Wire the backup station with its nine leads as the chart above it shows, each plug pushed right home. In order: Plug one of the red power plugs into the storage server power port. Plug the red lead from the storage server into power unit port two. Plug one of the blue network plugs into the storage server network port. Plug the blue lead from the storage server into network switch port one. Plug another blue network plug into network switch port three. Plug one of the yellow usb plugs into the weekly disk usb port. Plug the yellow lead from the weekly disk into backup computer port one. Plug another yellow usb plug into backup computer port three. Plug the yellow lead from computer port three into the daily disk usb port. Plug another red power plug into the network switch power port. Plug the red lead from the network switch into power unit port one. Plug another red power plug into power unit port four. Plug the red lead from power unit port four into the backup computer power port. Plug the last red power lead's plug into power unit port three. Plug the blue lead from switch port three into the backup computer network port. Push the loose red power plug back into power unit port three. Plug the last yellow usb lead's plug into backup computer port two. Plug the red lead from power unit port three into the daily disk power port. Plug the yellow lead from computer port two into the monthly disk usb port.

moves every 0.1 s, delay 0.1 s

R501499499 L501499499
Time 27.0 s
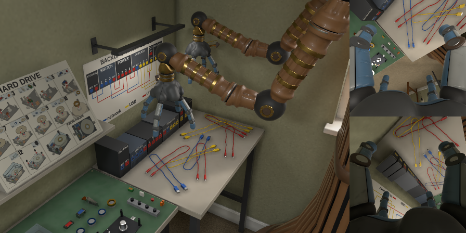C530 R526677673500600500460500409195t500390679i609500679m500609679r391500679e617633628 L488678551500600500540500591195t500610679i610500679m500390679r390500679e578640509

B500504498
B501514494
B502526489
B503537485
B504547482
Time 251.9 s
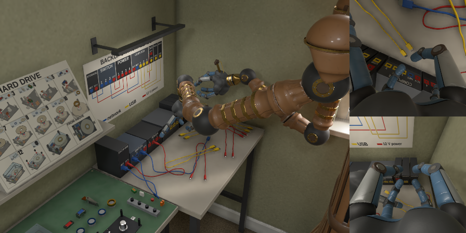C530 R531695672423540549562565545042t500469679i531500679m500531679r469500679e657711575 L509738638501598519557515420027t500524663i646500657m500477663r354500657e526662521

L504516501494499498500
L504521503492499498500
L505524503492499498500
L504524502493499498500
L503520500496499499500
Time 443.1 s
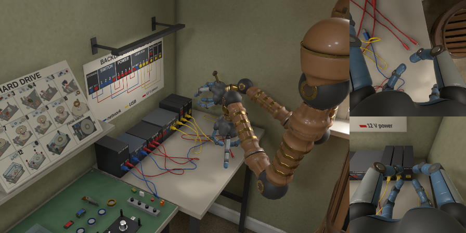C530 R532716681424544547564563544043t500469679i531500679m500532679r468500679e657710576 L558738592501598520599502486021t500521662i646500657m500480663r355500659e583707485

L501511504496503500500
L501517507495504500500
L502523509494504500500
L502524509494503500500
L501522506495503500500
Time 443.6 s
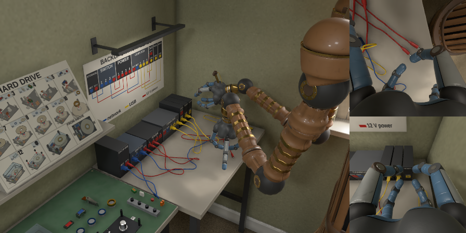C530 R532716681424544547564563544043t500469679i531500679m500532679r468500679e657710576 L559748596502599510598500480021t500521662i646500657m500480663r355500659e580705492

L501517502
L501512500
L500507499500500501500
L498503499
L494501500
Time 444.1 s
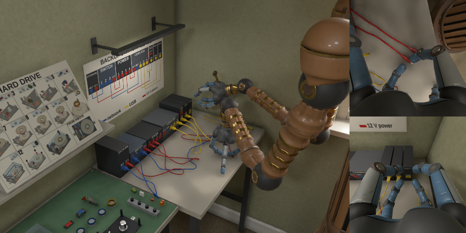C530 R532716681424544547564563544043t500469679i531500679m500532679r468500679e657710576 L559756598501600506598500478021t500521662i646500657m500480663r355500659e580704493

L490500500
L488499500
L491501500
L496504500
L500506499
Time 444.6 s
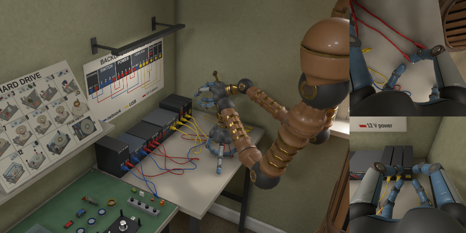C530 R532716681424544547564563544043t500469679i531500679m500532679r468500679e657710576 L554757598502600506598500478021t500521662i646500657m500480663r355501658e578704494

L501506499r499499499
L501505498t500496500m500505500r501499500
hold
L500504497t500496501
Lt500496501m500504501
